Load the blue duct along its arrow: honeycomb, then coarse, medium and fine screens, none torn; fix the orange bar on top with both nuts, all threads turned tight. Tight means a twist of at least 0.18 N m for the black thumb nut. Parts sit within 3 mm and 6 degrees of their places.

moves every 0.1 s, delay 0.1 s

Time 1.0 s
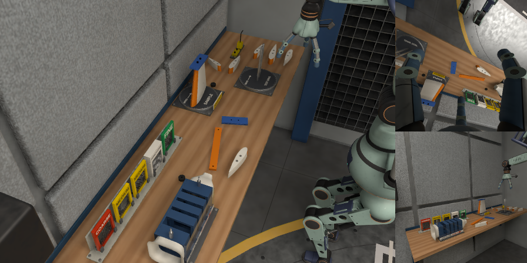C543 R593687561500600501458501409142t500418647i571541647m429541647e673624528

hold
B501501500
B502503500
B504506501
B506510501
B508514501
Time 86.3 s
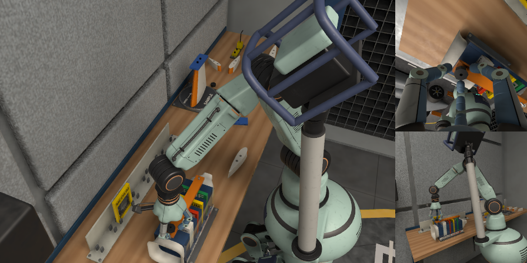C543 R479742406499600501513499599040t500472646i524515646m476513646e541635446

R500500500500448500500i500499500
R500500501500448500500
R500500501500449500500
R500500500500450500500
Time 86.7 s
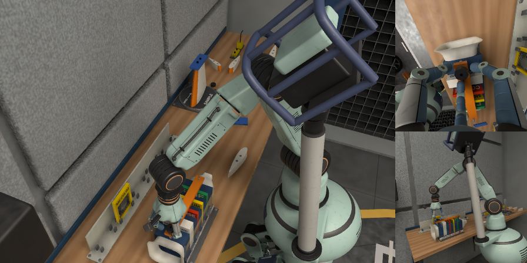C543 R479742407499600500439499580040t500472647i525514646m475514646e541634446

R500500500501449499500
R500500500501448500500
R499500500500448500500
R500500500500449500500
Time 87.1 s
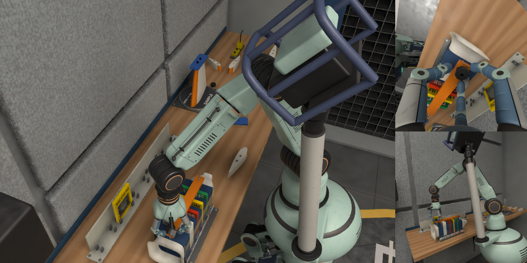C543 R479742407499600501401499514040t500472647i525514646m475514646e541635446

R500500500500450500500
R500500500500448499500
R499500500500448499500
R499500500500449500500
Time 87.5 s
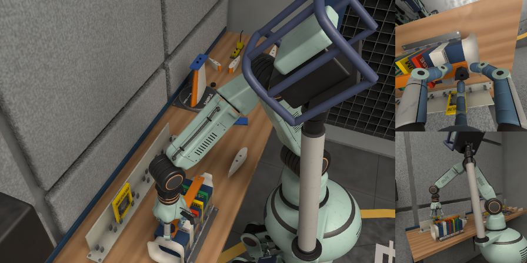C543 R479742407500600501420500441040t500472647i525514646m475514646e541635446

R500500500500450500500
R500500500500449500500
R500500500500449500500
R500500499500449500500
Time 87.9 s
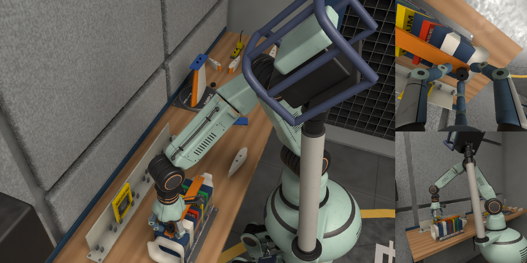C543 R478742407500600500484500401040t500472647i525514646m475514646e541635446

R500500499500449500500
R500500500500448500500
R500500500500449501500
R500500500500450501500
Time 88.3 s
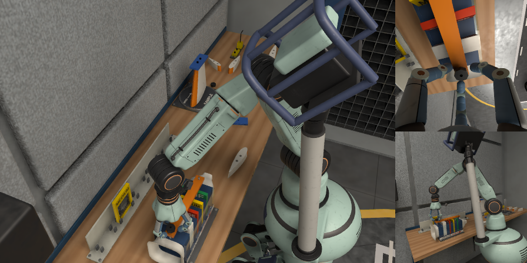C543 R478742407500600500557500418040t500472647i525514646m475514646e541635446

R500500500501449500500
R500500500501448500500
R500500499500448500500
R500500500500449500500
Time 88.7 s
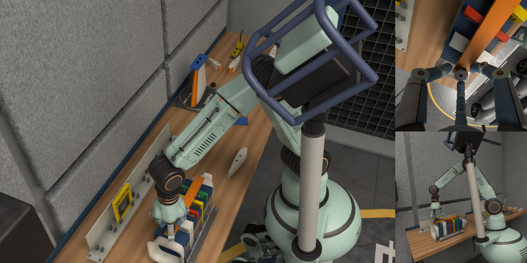C543 R478742406499600501598501482040t500472647i525514646m475514646e541635446

R500500500500451500500
R500500500500467500500
R500500500500487500500
hold
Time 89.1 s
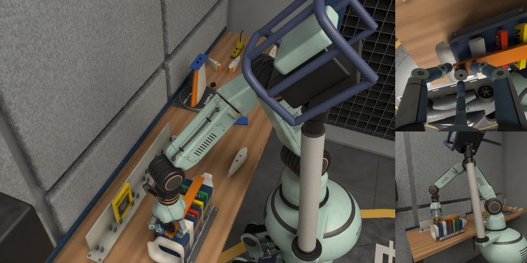C543 R478742406499600501593501538040t500472647i525514646m475514646e541635446

R500500500500500500500
Rt500504500i498499500m503499500
Rt500509500i493496500m507496500
Rt500507497i491495497m509495497
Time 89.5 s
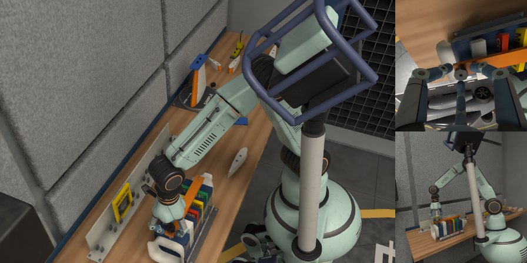C543 R478742406499600501592501540034t500476647i523513646m478512646e541635446

R500500500500501500500t500502500i499500500m501499500
R500500500500502500500i497499501m503499501
R500500500500507500500t500497501i499500502m498502501
R500500500500515500500i497498500
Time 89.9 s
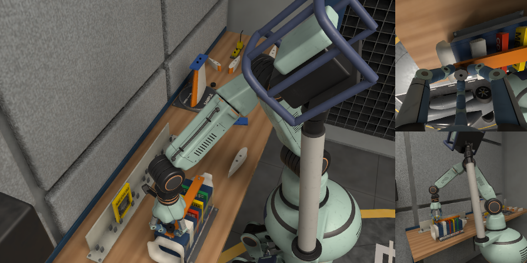C543 R478742406499600501594501535027t500478647i518511647m481511647e541635446

R500500500500530500500t500506498i494496497m507496497
R500500500500544500500t500520492i478488487m524486487
R500500500500551500500t500530483i466481473m535480473
R500499500500554500500t500531480i463480467m537478468
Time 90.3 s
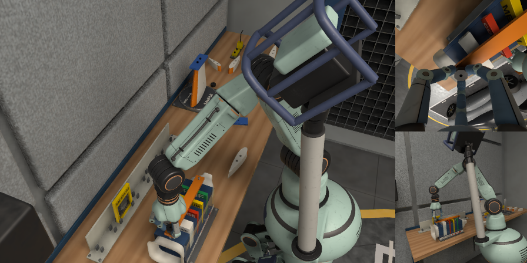C543 R478742406499600501597501476020t500482645i517507645m485510645e541635446

R500499500500554500500i463482468
R500499501500554500500t500529481i462484469m534477469
R500499501500554500500
R500499501500555500500t500528482m533475469
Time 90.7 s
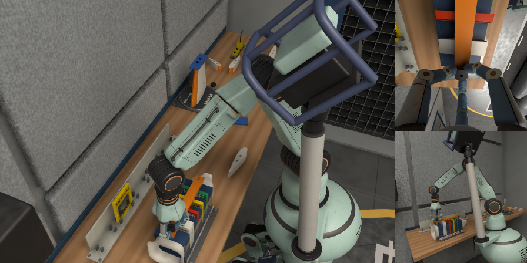C543 R478742406499600501549501413019t500483645i517505645m486512645e540635446

R500499501500554500500
R500499501500554500500i461485468
R500499501500554500500
R500499501500555500500
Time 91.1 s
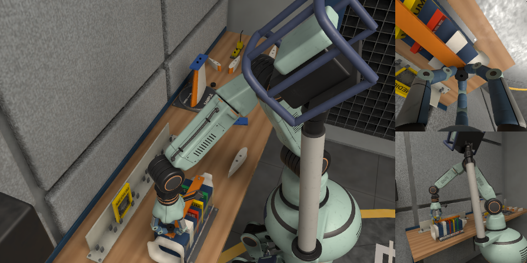C543 R478742406500600501470501404019t500483645i517506645m486511645e540635446

R500499501500555501500i460486468m533474469
R500499501500554501500
R500499501499555500500
R500499501499554500500
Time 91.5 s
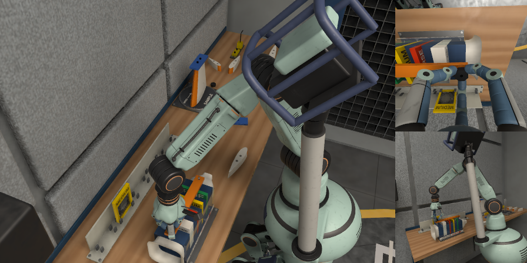C543 R478742406499600500410499457019t500483645i517506645m486511645e541635446

R501499501500554500500
R501499501500554500500
R501499502500554500500i460487468
R501499502500554500500
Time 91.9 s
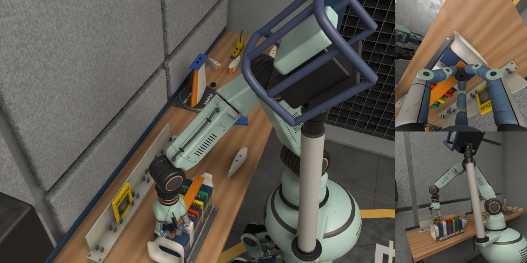C543 R478742406499600500404499527019t500483645i517506645m486511645e541635446

R501499501500554500500
R501499501500554500500
R501499501500554500500
R501499501500555500500
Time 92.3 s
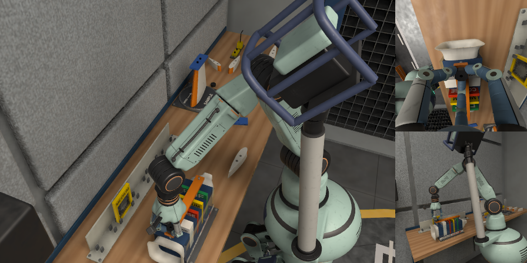C543 R478742406499600501463499593019t500483645i516507645m485510645e541635446

R501499501500554500500
R502499501499554500500
R502499501499554500500
R502499501500553500500
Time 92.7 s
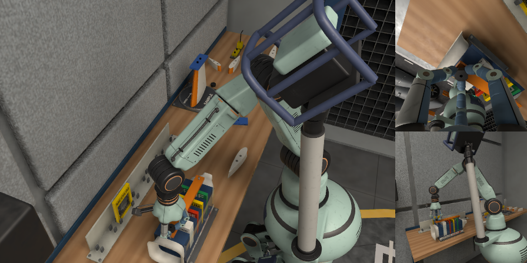C543 R478742406499600500544500590019t500482645i516507645m484510645e541635446

R502499500501535500500
R502499500500515500500
hold
Rt501528482i461487469m535476468
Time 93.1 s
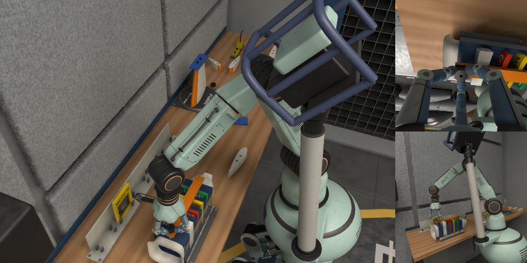C543 R478742406499600500570500571019t500482645i515508645m484509645e541635446

R501500500500500500500
hold
hold
hold
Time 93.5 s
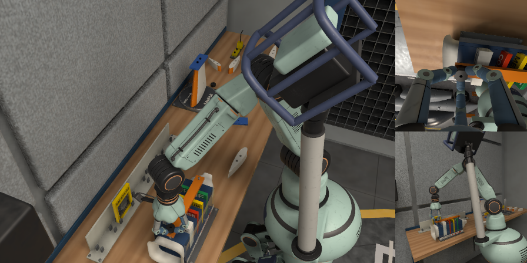C543 R478742406499600500571501571020t500483645i514509645m483509645e540635446

Rt501527484i464484471m536478470
R502499499500497500500t500514493i481492489m520488488
R502498499501495500500t500499500i500500501m501500500
R502498499501494500500t500498500i502501500m499501500
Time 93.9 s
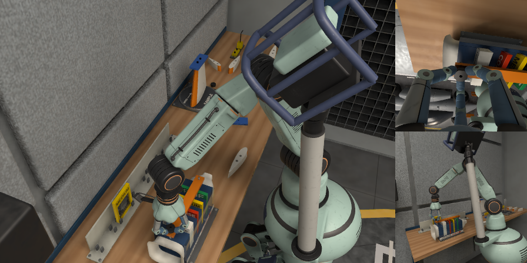C543 R478742407499600501568500573022t500481645i515509646m482509646e541635446

R502498499500491500500t500497500i503502500m497502500
R502499500500475500500t500494500i506504499m494503500
R501500500500458500500t500492501i507505500m494504501
R500500500500450500500t500495501m496503501
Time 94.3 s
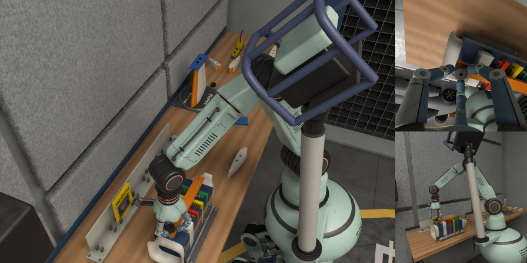C543 R479742406499600501546500589032t500476646i520512646m478511646e541635446

R500500500500449500500i503502501
R500500501500449500500
R500500501500449500500
R500500501500449500500
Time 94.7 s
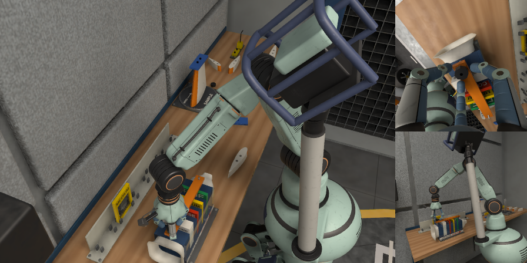C543 R479742407499600500462499592040t500472646i525515647m476514647e541634446

R500500500500449500500
R500500500501450500500
R500500500501449500500
R500500500500448500500
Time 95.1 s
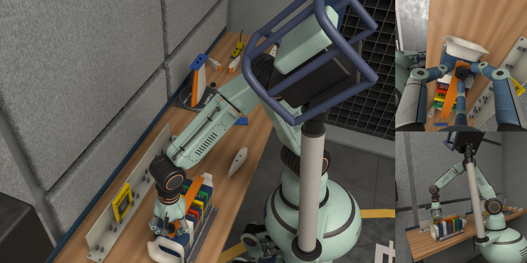C543 R479742407499600501408498540040t500472646i525514647m476514647e541634446

R500500500500448500500
R500500501500449500500
R499500500500450500500
R499500500501449500500
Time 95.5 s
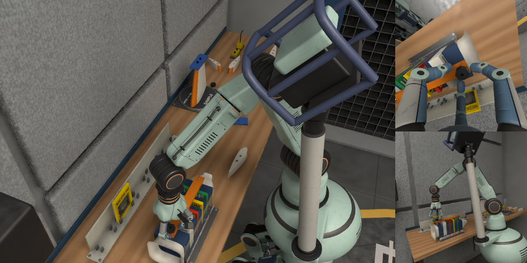C543 R478742407499600500407499464040t500472646i525514647m476514647e541634447

R500500500501449500500
R500500500500449500500
R500500500500449500500
R500500500500448500500
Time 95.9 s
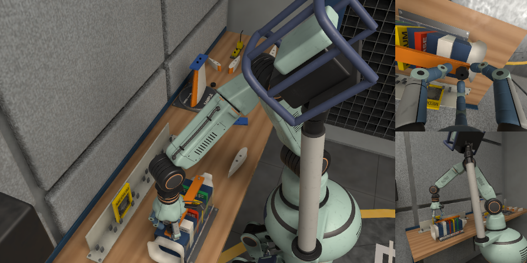C543 R478742407499600500450499413040t500472646i525514647m476514647e541634446

R500500499501449500500
R499500499501449500500
R499500499500449500500
R500500500500449500500
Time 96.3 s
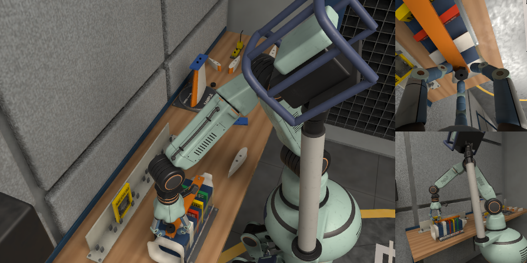C543 R478742406499600500526500403040t500472646i525514647m476514647e541635446

R501500500500449500500
R500500500500449500500
R500500500500449500500
R500500499500449500500
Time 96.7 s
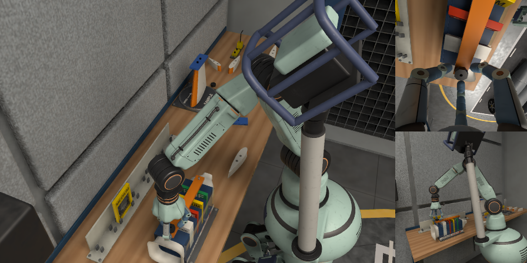C543 R478742406500600500586500448040t500472646i525514647m476514647e541635446

R500500499500449500500
R501500500500449501500
R501500500500453501500
R500500500500471500500
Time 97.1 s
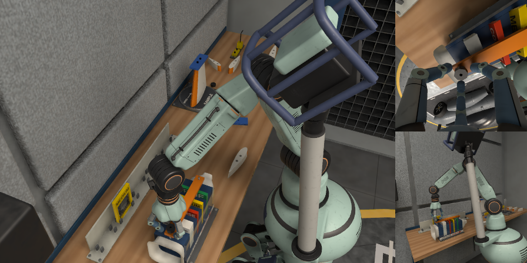C543 R479742406499600500597501523040t500472646i525514647m476514647e541635446

R500500500501490500500
hold
R500500500500500500500
hold
